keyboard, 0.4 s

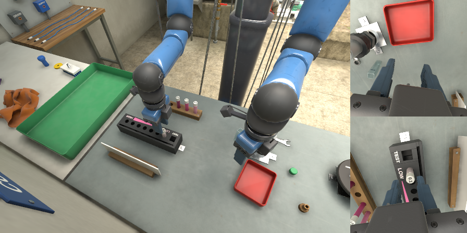R -95 512 351, 0 100 0, -43 0 -90, 32. L 166 484 219, 0 100 0, -80 0 -60, 50. Base. Camera 624, -7 79 60, 100 9 0

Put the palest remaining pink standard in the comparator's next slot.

R> a34 r17 w69
